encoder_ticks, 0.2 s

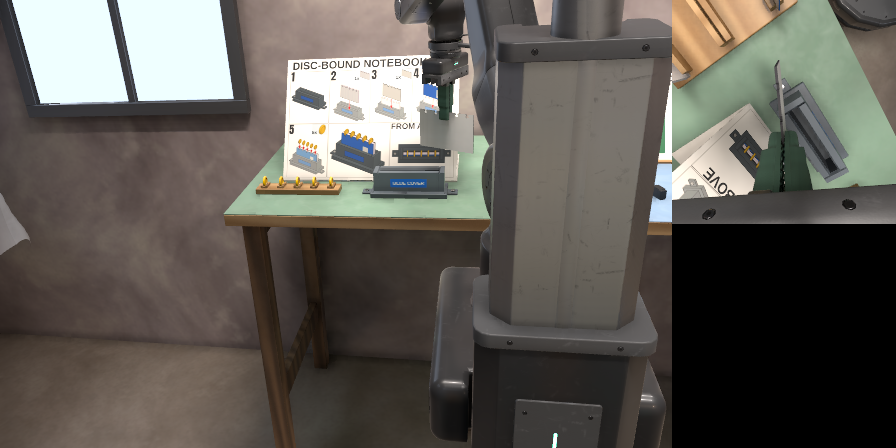R joints -21 43 71 0 67 -41, 613 141 180, -1 0 -100, -88 47 0, 1. Torso joints 464. Base. Camera -708 87 551, 88 21 -42, 20 -98 -7
1811,2536,2851,2048,2808,1583,1,464,0,0,2048

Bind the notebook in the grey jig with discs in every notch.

1787,2543,2851,2051,2795,1384,0,464,0,0,2048
